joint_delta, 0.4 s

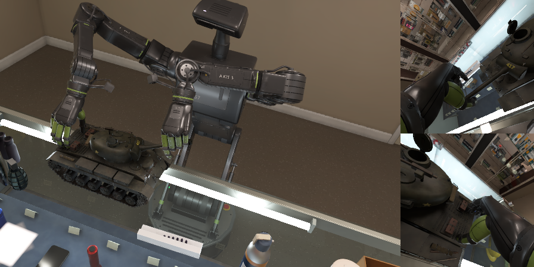R joints -28 123 32 108 -88 51 -136, 503 -327 110, 1 1 -100, 100 -2 1, 68, tips 15 5 124, 21 88 125, 4 88 125, -12 89 122, -27 90 109. L joints 126 13 -99 91 87 -88 74, 490 4 190, 0 15 -99, -100 -1 0, 32, tips 16 -14 124, 15 -78 125, 6 -43 74, -10 -40 66, -21 -39 59. Torso joints 398. Camera 1155 218 855, -74 -16 -65, -31 94 13

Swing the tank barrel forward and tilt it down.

R491500495502495495502501t500501500i501501500m500500500r500500500l500501500 L481492482430486531432497t498497500m500500500r500499501l500500500 T501
